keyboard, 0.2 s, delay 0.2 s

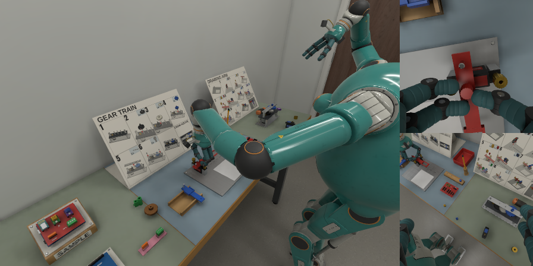R 524 184 996, -63 78 -4, 6 9 99, 126, tips 0 -75 146, 12 74 147, -12 74 147. L 0 528 662, 1 100 0, -60 1 80, 6, tips 0 14 130, 12 -16 131, -12 -3 127. Base. Camera 589, -1 51 86, 100 2 0

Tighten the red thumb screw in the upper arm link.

L> a2 w1 k1 q22 z8 index 0 1 1 middle 0 -1 1
